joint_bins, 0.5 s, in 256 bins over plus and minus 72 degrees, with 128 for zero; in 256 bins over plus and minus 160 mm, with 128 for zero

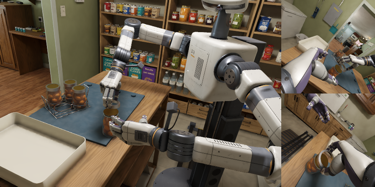R joints 101 32 -108 109 -105 33 -152, 520 23 176, 8 12 -99, 51 85 14, 66, tips 15 6 125, 24 86 125, 6 86 125, -10 42 56, -22 42 51. L joints -3 72 -7 115 136 -28 12, 485 233 228, 0 -97 -26, -100 0 0, 96, tips 15 9 124, 21 -102 125, 4 -102 126, -13 -103 122, -27 -99 105. Torso joints 720. Base. Camera 612 801 623, -24 -86 -45, -97 23 8

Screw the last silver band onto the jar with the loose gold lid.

123 127 127 127 121 126 131 135 128 128 128 128 128 128 128 128 128 128 128 128 128 128 128 128 128 128 128 128 128 128 255 128 128 128 128 128 128 128 128 128 128 128 128 128 128 128 128 128 128 128
